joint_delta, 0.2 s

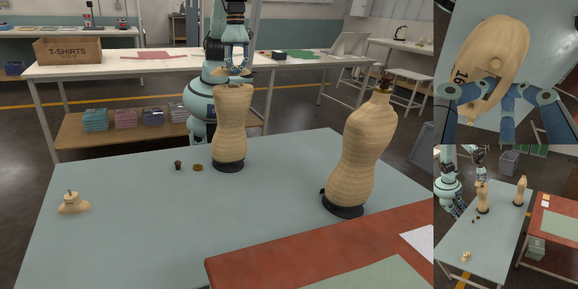R joints 13 3 103 4 59 -14, 438 -87 407, 12 0 -99, 99 1 12, 10, tips 0 -22 146, 5 7 145, -5 6 144. Torso joints 275. Base. Camera 1310 -446 635, -82 29 -49, 31 95 3

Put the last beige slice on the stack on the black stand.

R491528487501482507498t500522489i478485482m520484482 B500500500
